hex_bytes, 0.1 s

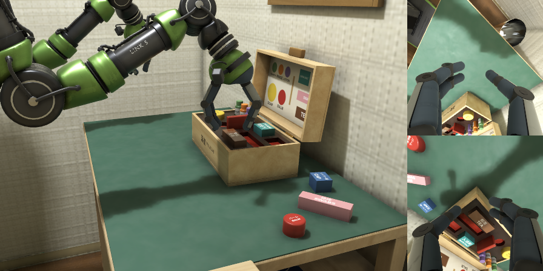R 59 247 761, 3 100 -1, -95 3 31, 49, tips 0 -34 145, 12 32 147, -12 32 147. L -206 206 1198, 0 100 0, 58 0 82, 36, tips 0 27 145, 12 -26 146, -12 -26 146. Base. Camera 397, 0 34 94, 100 0 0

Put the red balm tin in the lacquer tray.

89D77E81B7E57F88309CD800800800800800800800800800800800800800800800B59800800800800800800800800800800800800
